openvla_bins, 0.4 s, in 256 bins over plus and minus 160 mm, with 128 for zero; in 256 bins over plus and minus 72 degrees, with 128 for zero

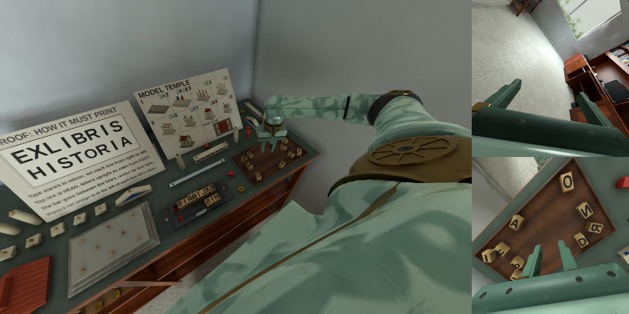R 137 -35 690, 0 64 77, -99 8 -7, 32. L -239 770 348, 29 88 -39, -66 -11 -75, 110. Base. Head -38 51. Camera 1381, 0 -63 -78

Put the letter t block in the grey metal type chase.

188 85 163 128 163 171 74 128 128 128 128 128 128 255 128 128 128 128 128
